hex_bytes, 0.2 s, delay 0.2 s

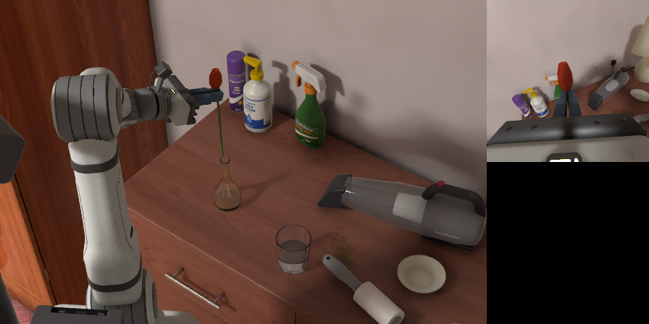R -99 1068 1337, 83 27 49, 50 6 -87, 4. Camera 2227, -3 69 73, 100 4 0

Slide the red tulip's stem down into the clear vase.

77A80981E7FE80C7FAF0A
